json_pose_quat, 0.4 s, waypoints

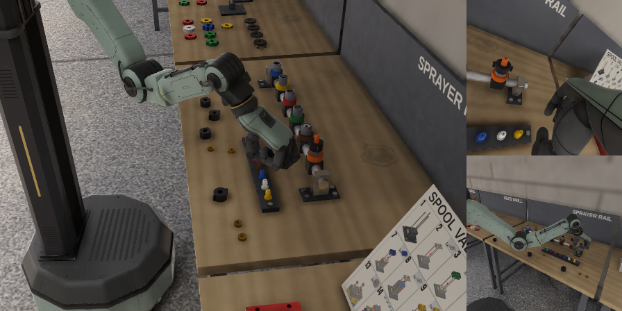R 612 -486 930, -6 4 -100, 90 -43 -8, 14, tips 22 33 128, 23 80 130, 8 53 89, -14 48 80. Base. Camera 501 -1509 1685, 2 82 -58, 100 -3 -1
{"arm": {"position": [0.612, -0.486, 0.930], "rotation": [0.035, -0.846, -0.531, 0.016], "gripper": 0.014, "thumb": [0.022, 0.033, 0.128], "index": [0.023, 0.080, 0.130], "middle": [0.008, 0.053, 0.089], "ring": [-0.014, 0.048, 0.080]}, "base": [0.000, 0.000, 0.000]}

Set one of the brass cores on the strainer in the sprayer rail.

{"arm": {"position": [0.564, -0.563, 0.889], "rotation": [0.064, -0.883, -0.464, 0.029], "thumb": [0.022, 0.032, 0.129], "index": [0.023, 0.080, 0.131], "middle": [0.008, 0.052, 0.089]}}
